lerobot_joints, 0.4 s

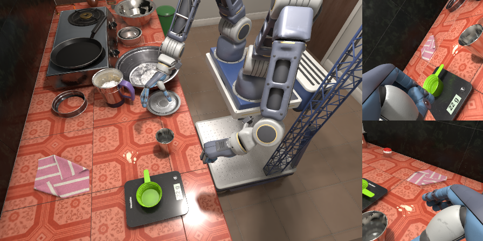R joints -24 25 4 125 -28 -24 68, 630 178 195, -4 62 -78, 100 8 1, 81, tips 13 -10 103, 18 89 104, 3 90 105, -11 90 102. L joints 62 24 -3 118 70 51 -131, 510 462 201, 18 -2 -98, -96 22 -18, 0, tips 18 -37 67, 14 -40 105, 6 -36 62, -8 -33 56. Torso joints 562. Camera 666 758 820, -14 -59 -79, -97 22 0
{"right_j1.pos": -24.3, "right_j2.pos": 25.1, "right_j3.pos": 4.5, "right_j4.pos": 125.4, "right_j5.pos": -28.4, "right_j6.pos": -23.7, "right_j7.pos": 67.6, "right_grip.pos": 100, "right_thumb_x.pos": 12.5, "right_thumb_y.pos": -10.4, "right_thumb_z.pos": 103.3, "right_index_x.pos": 17.7, "right_index_y.pos": 89.0, "right_index_z.pos": 104.3, "right_middle_x.pos": 3.3, "right_middle_y.pos": 89.6, "right_middle_z.pos": 105.3, "right_ring_x.pos": -10.5, "right_ring_y.pos": 89.9, "right_ring_z.pos": 102.2, "left_j1.pos": 61.8, "left_j2.pos": 23.8, "left_j3.pos": -3.0, "left_j4.pos": 118.3, "left_j5.pos": 70.2, "left_j6.pos": 50.7, "left_j7.pos": -131.1, "left_grip.pos": 0, "left_thumb_x.pos": 18.1, "left_thumb_y.pos": -37.4, "left_thumb_z.pos": 67.2, "left_index_x.pos": 14.5, "left_index_y.pos": -40.1, "left_index_z.pos": 104.5, "left_middle_x.pos": 5.6, "left_middle_y.pos": -36.3, "left_middle_z.pos": 62.3, "left_ring_x.pos": -8.4, "left_ring_y.pos": -33.4, "left_ring_z.pos": 56.1, "t1.pos": 562.2}

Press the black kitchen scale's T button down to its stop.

{"right_j1.pos": -20.3, "right_j2.pos": 38.4, "right_j3.pos": 8.1, "right_j4.pos": 127.0, "right_j5.pos": -25.9, "right_j6.pos": -48.7, "right_j7.pos": 70.2, "right_grip.pos": 100, "right_thumb_x.pos": 12.5, "right_thumb_y.pos": -10.3, "right_thumb_z.pos": 103.3, "right_index_x.pos": 17.8, "right_index_y.pos": 89.0, "right_index_z.pos": 104.3, "right_middle_x.pos": 3.3, "right_middle_y.pos": 89.6, "right_middle_z.pos": 105.3, "right_ring_x.pos": -10.6, "right_ring_y.pos": 89.9, "right_ring_z.pos": 102.2, "left_j1.pos": 59.3, "left_j2.pos": 36.4, "left_j3.pos": 2.5, "left_j4.pos": 115.1, "left_j5.pos": 82.5, "left_j6.pos": 45.6, "left_j7.pos": -142.9, "left_grip.pos": 0, "left_thumb_x.pos": 18.3, "left_thumb_y.pos": -37.7, "left_thumb_z.pos": 67.8, "left_index_x.pos": 14.2, "left_index_y.pos": -39.7, "left_index_z.pos": 104.9, "left_middle_x.pos": 5.1, "left_middle_y.pos": -36.4, "left_middle_z.pos": 63.0, "left_ring_x.pos": -8.4, "left_ring_y.pos": -33.4, "left_ring_z.pos": 56.0, "t1.pos": 562.2}
